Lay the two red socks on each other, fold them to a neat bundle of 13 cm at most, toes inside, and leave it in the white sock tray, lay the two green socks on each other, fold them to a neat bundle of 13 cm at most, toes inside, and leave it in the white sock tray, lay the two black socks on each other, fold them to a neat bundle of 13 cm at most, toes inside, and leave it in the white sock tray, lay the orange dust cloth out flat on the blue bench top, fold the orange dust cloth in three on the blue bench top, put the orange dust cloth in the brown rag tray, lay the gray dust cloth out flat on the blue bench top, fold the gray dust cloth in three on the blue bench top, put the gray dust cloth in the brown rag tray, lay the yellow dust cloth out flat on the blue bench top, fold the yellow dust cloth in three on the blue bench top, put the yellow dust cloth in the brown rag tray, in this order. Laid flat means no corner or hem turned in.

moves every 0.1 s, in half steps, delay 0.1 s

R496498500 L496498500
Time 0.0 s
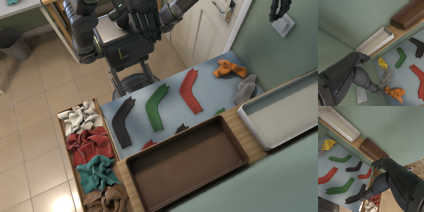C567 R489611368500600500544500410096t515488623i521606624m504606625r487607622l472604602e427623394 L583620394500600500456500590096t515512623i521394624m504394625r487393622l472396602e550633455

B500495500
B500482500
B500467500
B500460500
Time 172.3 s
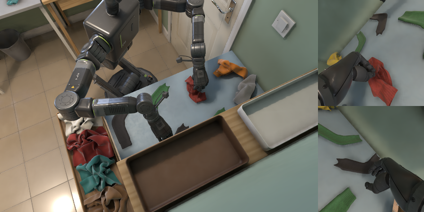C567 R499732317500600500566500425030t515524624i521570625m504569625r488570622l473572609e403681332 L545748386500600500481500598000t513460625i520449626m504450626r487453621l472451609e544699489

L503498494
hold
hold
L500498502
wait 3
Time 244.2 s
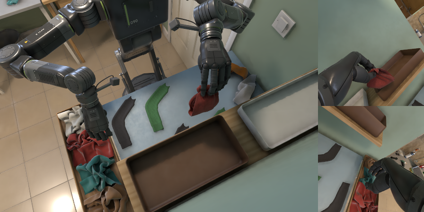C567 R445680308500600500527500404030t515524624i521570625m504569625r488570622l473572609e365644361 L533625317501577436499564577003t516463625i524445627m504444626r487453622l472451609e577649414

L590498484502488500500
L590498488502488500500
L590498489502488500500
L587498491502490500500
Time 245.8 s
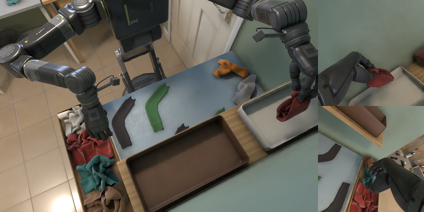C567 R445680308500600500527500404030t515524624i521570625m504569625r488570622l473572609e365644361 L601628316518582446474557578003t515463625i524445627m504444626r487453622l472451609e587645426

L586510521504488500500
L584510521504488500500
L582514523504490500500
L584514525504490502500
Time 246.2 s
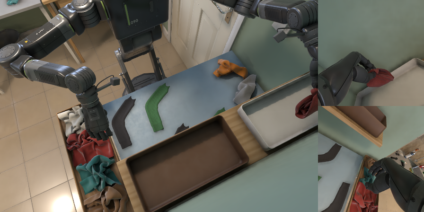C567 R445680308500600500527500404030t515524624i521570625m504569625r488570622l473572609e365644361 L616630319520584450469554578003t515463625i524445627m504444626r487453622l472451609e588645427

L584516527504490502500
L583516529504490500500
L577516528504490500500
L567512527502492500500
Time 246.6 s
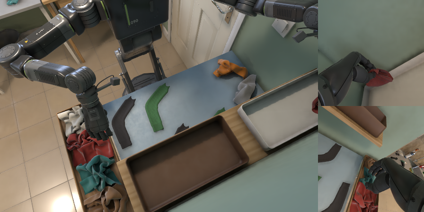C567 R445680308500600500527500404030t515524624i521570625m504569625r488570622l473572609e365644361 L633634324522586454463552577003t515463625i524445627m504444626r487453622l472451609e589643429

L552510524502494500500
L538508518502494500500
L519502510
L506498505
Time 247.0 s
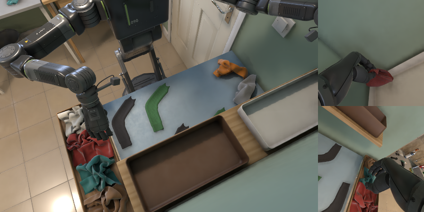C567 R445680308500600500527500404030t515524624i521570625m504569625r488570622l473572609e365644361 L643636328524587456459550576003t515463625i524445627m504444626r487453622l472451609e589642429

hold
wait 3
L498498504
Le504492504
hold
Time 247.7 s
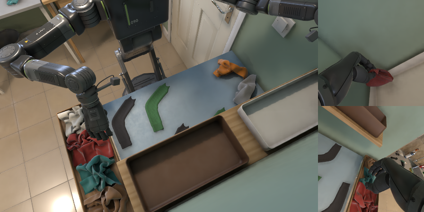C567 R445680308500600500527500404030t515524624i521570625m504569625r488570622l473572609e365644361 L643636328524587456459550576003t515463625i524445627m504444626r487453622l472451609e589641429

L498496504
hold
hold
hold
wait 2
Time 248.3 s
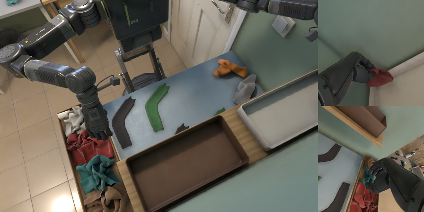C567 R445680308500600500527500404030t515524624i521570625m504569625r488570622l473572609e365644361 L643636328524586456459550576003t514463625i524445627m504444626r487453622l472451609e589641430

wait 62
L504502496
L509510493500500502500
L511516487502500502500
L511520487
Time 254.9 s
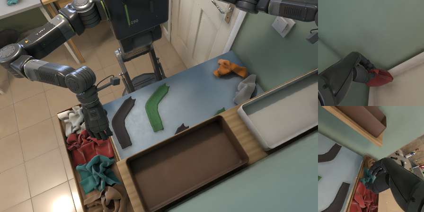C567 R445680308500600500527500404030t515524624i521570625m504569625r488570622l473572609e365644361 L644638327523587456459550576003t514463625i524445627m504444626r487453622l472451609e588640428

L509522489504500500500
L507524495504500502500
L502526500506500503500
L499528508508500503500
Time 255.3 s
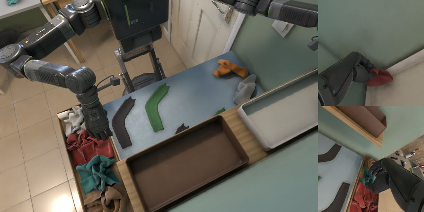C567 R445680308500600500527500404030t515524624i521570625m504569625r488570622l473572609e365644361 L646643324522588458458547578003t514463625i524446627m504444626r487453622l472451609e585638424

L497530510510500505500
L495528512510500505500
L493528513510500505500
L492526515508500505500
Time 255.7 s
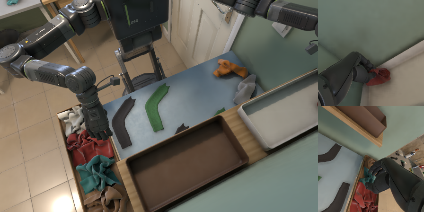C567 R445680308500600500527500404030t515524624i521570625m504569625r488570622l473572609e365644361 L645649326519591464457541580003t514463625i524446627m504444626r487453622l472451609e585640424

L492526517508500505500
L492526519508500505500
L492526519508500505500
L492524521508500505500
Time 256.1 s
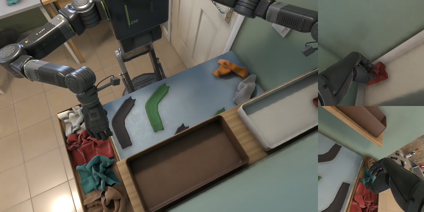C567 R445680308500600500527500404030t515524624i521570625m504569625r488570622l473572609e365644361 L644656329516594470455535583003t514463625i524446627m504444626r487453622l472451609e588644427

L490522521508500505500
L490520521508500505500
L490518521508500503500
L490516519508500503500
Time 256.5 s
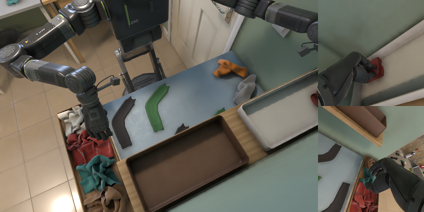C567 R445680308500600500527500404030t515524624i521570625m504569625r488570622l473572609e365644361 L642660333514596474454529584003t514463625i524446627m504444626r487453622l472451609e590647430

L492514517
L495508513504500502500
L497506510
hold
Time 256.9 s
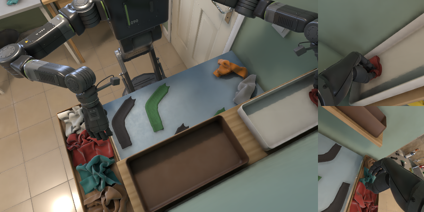C567 R445680308500600500527500404030t515524624i521570625m504569625r488570622l473572609e365644361 L641662335513596477454527585003t514462625i524446627m504444626r487453622l472451609e591649432

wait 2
L500502504t504472487i496518492m500507496r500498500l500499500
Lt502487494i497506496m500500498r500493500l499493501
L497502506t501505499i498491500m500492500r499480502l499483501
L497500508t501512500i499488500m500490500r500486500l500482500
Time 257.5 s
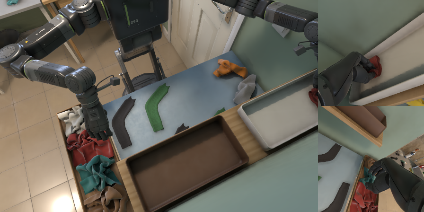C567 R445680308500600500527500404030t515524624i521570625m504569625r488570622l473572609e365644361 L641662335513596477454526585004t514462624i522444627m504442625r487449622l471447610e591649432

L497498510t502514501i499487499m500491501r501490499l501487499
L497496510t501510501i499491498m500493501r501494499l501494499
L497494508t500503500i498494497m500495500
L497494508m500497500
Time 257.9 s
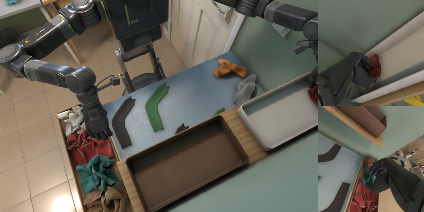C567 R445680308500600500527500404030t515524624i521570625m504569625r488570622l473572609e365644361 L640662337513597477454526585029t515475624i521431625m504432625r488434622l472431609e592650434

L497494508t500499500i500501500
L497496508t500499500i501503501m500501500
L497496506i501504502m500502500
Lm500503500
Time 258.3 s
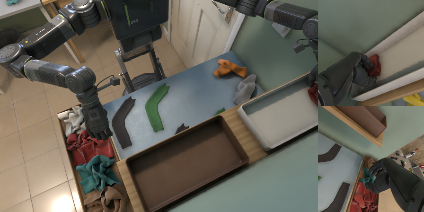C567 R445680308500600500527500404030t515524624i521570625m504569625r488570622l473572609e365644361 L640661338513597477454526585028t515474624i521431625m504430625r488432622l472431609e592650435

hold
hold
hold
L500492502
L500486502
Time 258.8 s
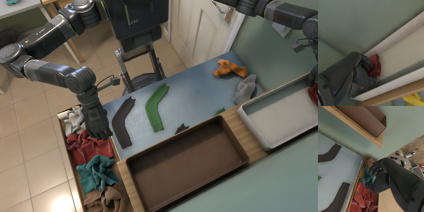C567 R445680308500600500527500404030t515524624i521570625m504569625r488570622l473572609e365644361 L640661338513597477454526585026t515474624i521433626m504433625r488432622l472431609e592650435

L498478504
L498472504
L497466506
L495460506
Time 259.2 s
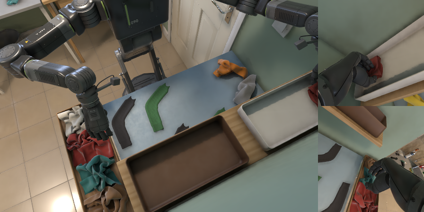C567 R445680308500600500527500404030t515524624i521570625m504569625r488570622l473572609e365644361 L639656338512597477454526585026t515474624i521433626m504433625r488432622l472431609e592647434

L487454507496502500500
L477452508494504497500
L467450509492504495500
L463452508490504495500
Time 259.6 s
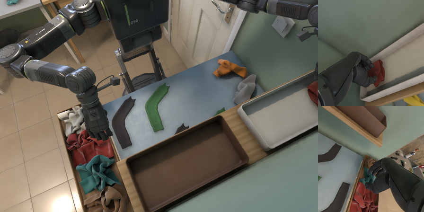C567 R445680308500600500527500404030t515524624i521570625m504569625r488570622l473572609e365644361 L637648339513596475456529585026t515474624i521433626m504433625r488432622l472431609e592645435

L467462509492504497500
L473470507494502497500
L485482504
hold
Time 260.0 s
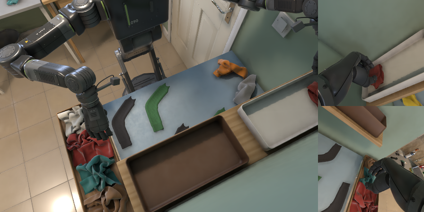C567 R445680308500600500527500404030t515524624i521570625m504569625r488570622l473572609e365644361 L630641340515594470458534584026t515474624i521433626m504433625r488432622l472431609e594646438

hold
L476496501500506500500t500503500i500497500m500497500r500497500l500497500e503498506
L449492503502512502500
L421492504506518503500
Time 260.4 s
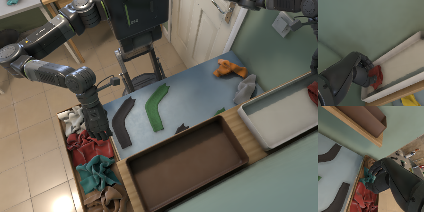C567 R445680308500600500527500404030t515524624i521570625m504569625r488570622l473572609e365644361 L626641339514594469461534586030t515476624i521431626m504431625r488430622l472428609e594645439

L403492502508524503500
L395494501508526503500
L393496501510528503500
L393498503510528503500
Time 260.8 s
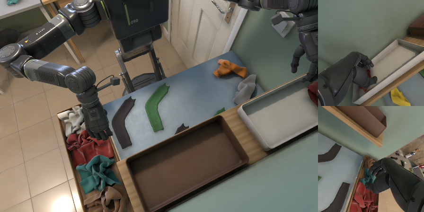C567 R445680308500600500527500404030t515524624i521570625m504569625r488570622l473572609e365644361 L606640339508596473476528593032t515477624i521430626m504430625r488429622l472428609e594646438

L393498503510530503500
L395502507510530503500e494496485
L394508509510532501500
L392516513512534501500
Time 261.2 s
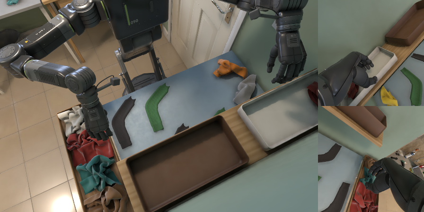C567 R445680308500600500527500404030t515524624i521570625m504569625r488570622l473572609e365644361 L585641340502598478495522598032t515477624i521430626m504430625r488429622l472428609e593646435

L390524512512534501500
L394530511512534501500
L399534505510534499500
L404538498508534499500
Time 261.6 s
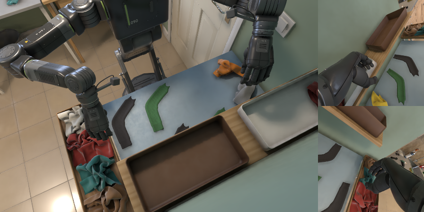C567 R445680308500600500527500404030t515524624i521570625m504569625r488570622l473572609e365644361 L563647342498599486518514597032t515477624i521430626m504430625r488429622l472428609e590649431

L408542492506532499500
L415546485506530499500
L420552479506528499500
L424560476504528498500
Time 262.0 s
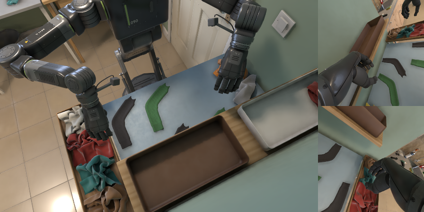C567 R445680308500600500527500404030t515524624i521570625m504569625r488570622l473572609e365644361 L546656339497600492539509592032t515477624i521430626m504430625r488429622l472428609e585654423

L428568476502528500500
L436572477502524500500e473532475
L444566480502520500500
L455554485500516500500
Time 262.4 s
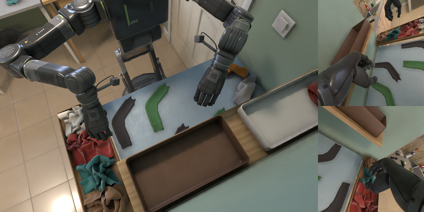C567 R445680307500600500527500404030t515524624i521570625m504569625r488570622l473572609e365644361 L532670334496600495554507584032t515477624i521430626m504430625r488429622l472428609e579660418

L469540491498512500500
L486522497
hold
L500498502500500500500
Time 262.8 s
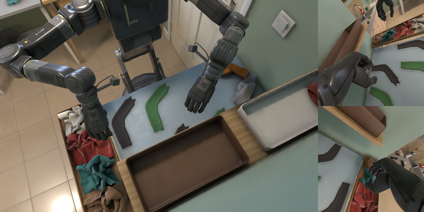C567 R445680308500600500527500404030t515524624i521570625m504569625r488570622l473572609e365644361 L528676332496600494558507581032t515477624i521430626m504430625r488429622l472428609e577663416

hold
hold
R502500502 L502500502
R502508504e502518498 L502508502e496516498
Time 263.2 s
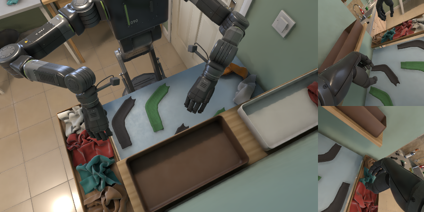C567 R445680308500600500527500404030t515524624i521570625m504569625r488570622l473572609e365644361 L528676332496600494558507581032t515477624i521430626m504430625r488429622l472428609e576663416

R502520504e502536498 L502520504e494534497
R500532504e502552496 L502534504e492548495
R500540502e502554496 L502540502e494554495
R502552502e502560496 L502552502e494562495
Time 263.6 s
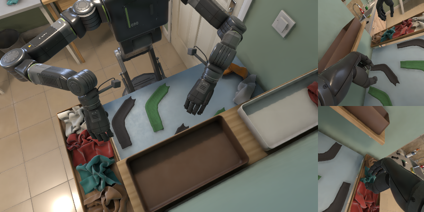C567 R445686308500600500527500404030t515524624i521570625m504569625r488570622l473572609e366652361 L528683332496600494558507581032t515477624i521430626m504430625r488429622l472428609e575671415

R502554502e502562496 L502556502e496564496
R502552502e502560496 L502552502e498560496
R502548502e502558496 L502548502e499558494
R502544502e502556496 L500546502e499556494
